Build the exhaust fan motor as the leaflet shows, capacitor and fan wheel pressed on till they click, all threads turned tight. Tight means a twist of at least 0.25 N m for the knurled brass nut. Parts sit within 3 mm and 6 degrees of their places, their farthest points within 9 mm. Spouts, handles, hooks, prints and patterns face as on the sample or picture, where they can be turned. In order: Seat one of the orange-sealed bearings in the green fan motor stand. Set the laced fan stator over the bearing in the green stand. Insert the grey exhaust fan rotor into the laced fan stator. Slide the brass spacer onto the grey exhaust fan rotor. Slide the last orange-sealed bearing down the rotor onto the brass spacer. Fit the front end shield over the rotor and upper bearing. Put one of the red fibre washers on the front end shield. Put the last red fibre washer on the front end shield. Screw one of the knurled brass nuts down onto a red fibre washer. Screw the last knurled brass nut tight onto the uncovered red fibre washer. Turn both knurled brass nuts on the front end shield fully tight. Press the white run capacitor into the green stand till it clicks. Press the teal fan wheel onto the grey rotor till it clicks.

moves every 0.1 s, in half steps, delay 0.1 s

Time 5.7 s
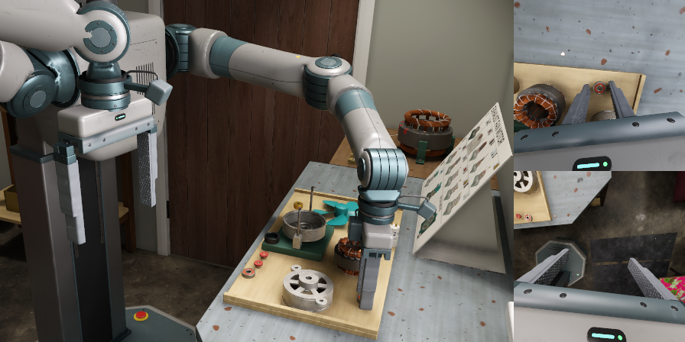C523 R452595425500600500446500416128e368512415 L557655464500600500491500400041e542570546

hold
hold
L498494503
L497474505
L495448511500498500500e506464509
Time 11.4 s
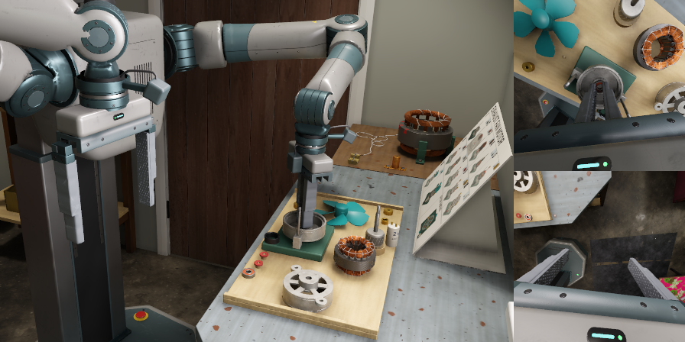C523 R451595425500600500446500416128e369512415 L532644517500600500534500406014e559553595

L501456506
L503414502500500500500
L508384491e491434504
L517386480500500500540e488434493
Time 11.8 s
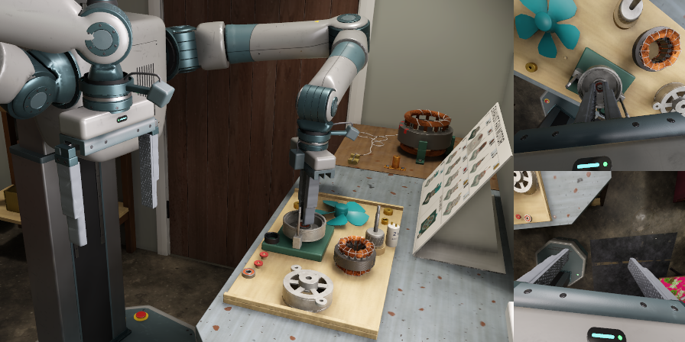C523 R452596425500600500446500416128e369512415 L533640517499600500534501406014e559551596

L535422463500500500540
L553460446502502501540
L568504432500502500540
L578536424500502500535
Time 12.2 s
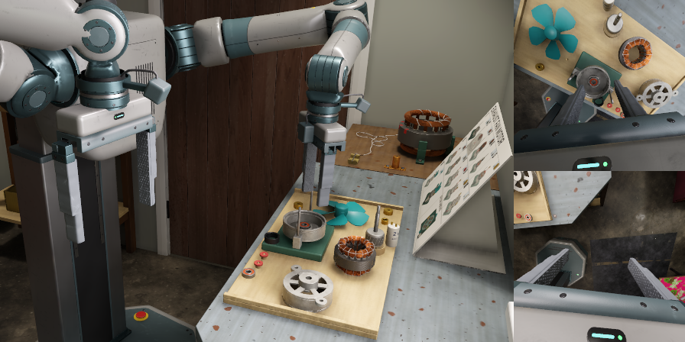C523 R451595425500600500446500416128e368512415 L537625512499600500534500406063e557543594

L581558423
L578566424
L565560437
L550548454
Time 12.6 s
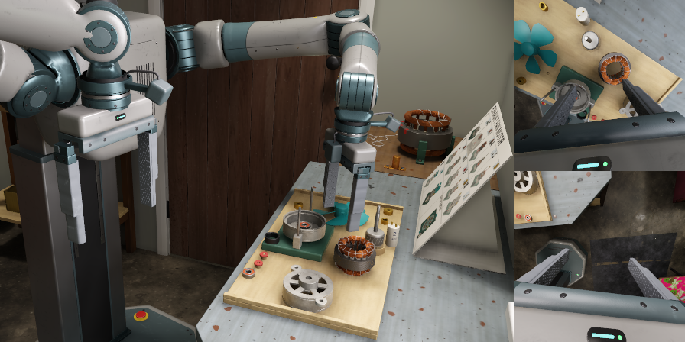C523 R452595425500600500446500416128e368512415 L550632500498600501533501406098e557549583

L531530472
hold
hold
hold
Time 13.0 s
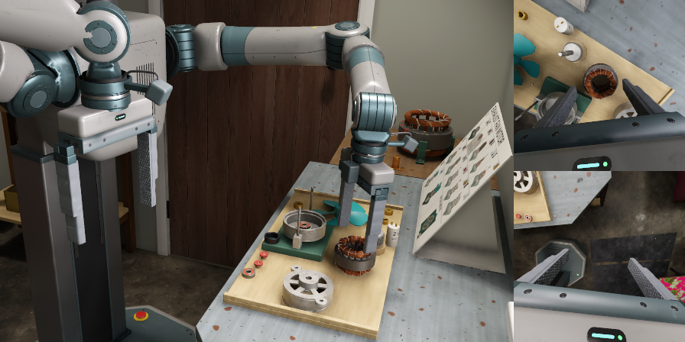C523 R452595425500600500446500416128e368512415 L556638493499600501533501406098e556554577

hold
hold
hold
L499516502
L499532502
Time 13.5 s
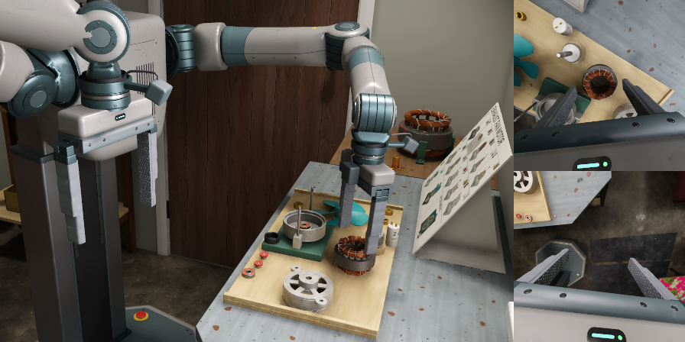C523 R452595425500600500446500416128e368512415 L557639493499600500533501406098e556555577

L499550502e499524487
L500554500e499528487
L499544502
L499530502
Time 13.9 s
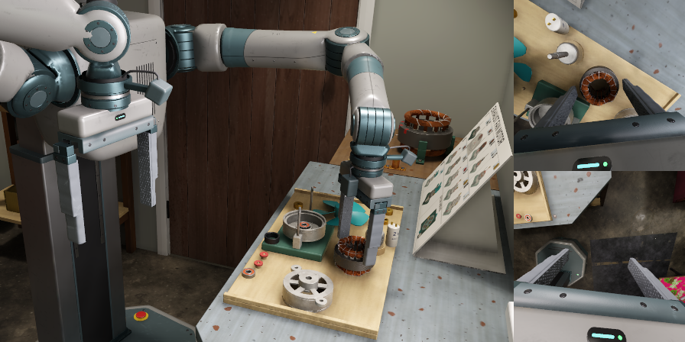C523 R452595425500600500446500416128e368512415 L557646493499600500533501406098e556558576

hold
hold
hold
L498498503500500500460
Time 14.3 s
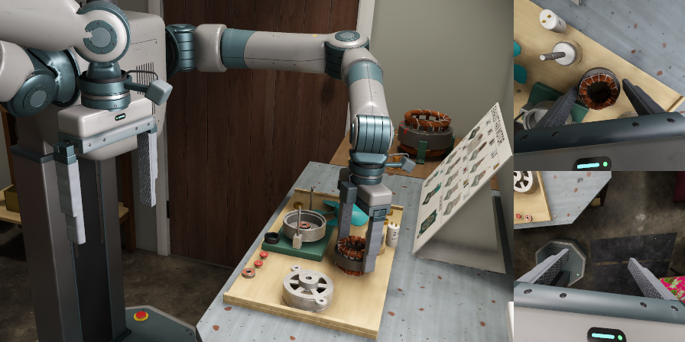C523 R452595425500600500446500416128e368512415 L557649493499600500533501406098e556560575

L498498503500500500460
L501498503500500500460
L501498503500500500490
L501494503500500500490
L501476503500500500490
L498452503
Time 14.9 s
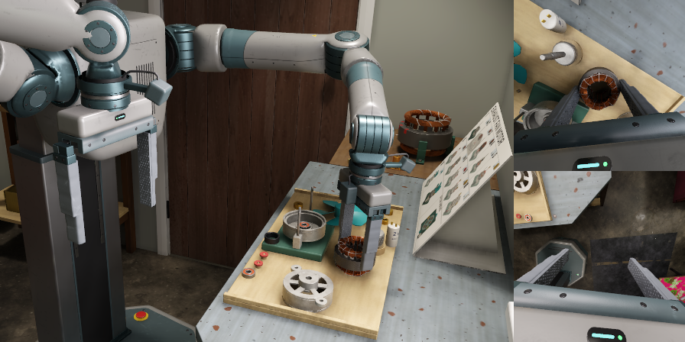C523 R452595425500600500446500416128e368512415 L557649493499600501533501406085e556560575

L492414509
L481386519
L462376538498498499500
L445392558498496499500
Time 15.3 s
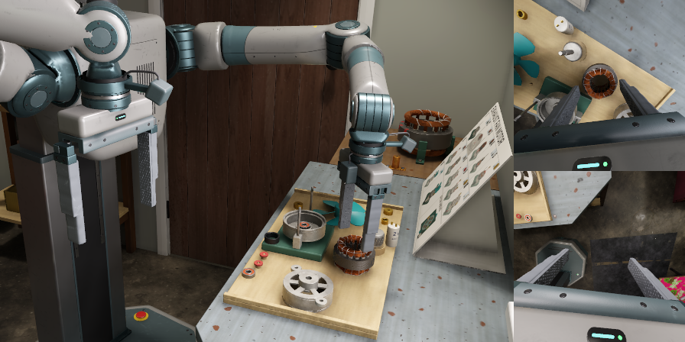C523 R451595425500600500446500416128e368512415 L555636494499600500533500406086e556554577

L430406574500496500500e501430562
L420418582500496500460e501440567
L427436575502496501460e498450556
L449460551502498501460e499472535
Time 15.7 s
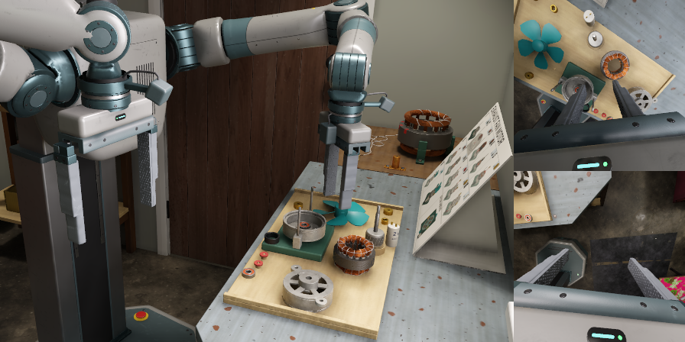C523 R452595425500600500446500416128e368512415 L544621505501600499535499406041e556542588

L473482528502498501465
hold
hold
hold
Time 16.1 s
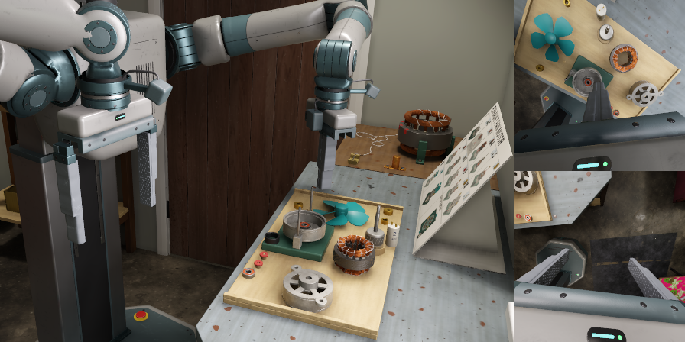C523 R452595425500600500446500416128e368512415 L540617509501600500536500407000e556538592

L502500501500500500540
L510514492500502500540
L524530480500504500540
L542554463499508502540
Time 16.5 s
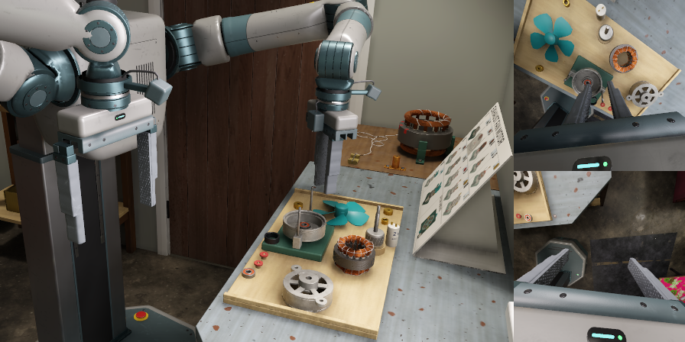C523 R451595425500600500446500416128e368512415 L541618509500600500535500407043e556539592

L556572448499512502540
L563582440500514500525
L563582440500514500500
L555570450498512499500
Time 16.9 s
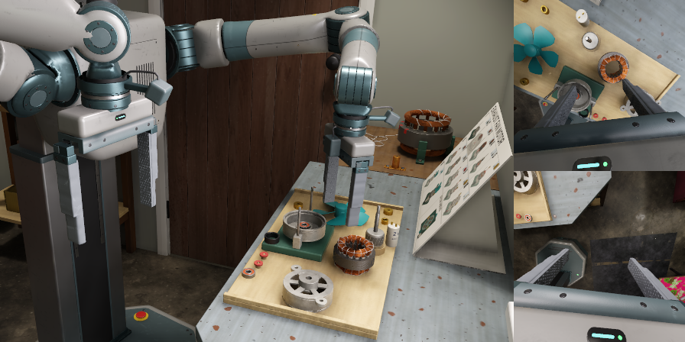C523 R452595425500600500446500416128e368512415 L549630500499600500530501404098e557547585

L542554463
L527532479
L514514490499502497500
hold
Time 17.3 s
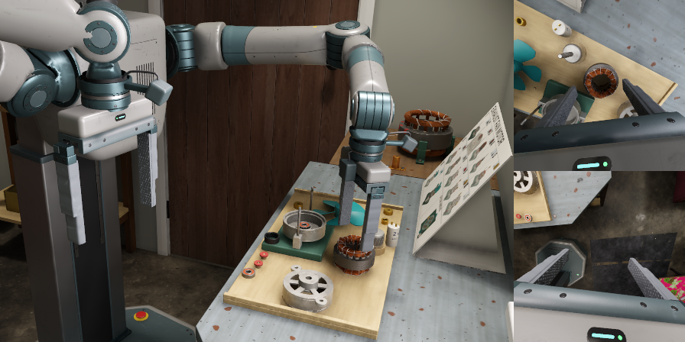C523 R452595425500600500446500416128e368511415 L556638494499600500526501403098e556554578

hold
hold
L502516501
L500532500
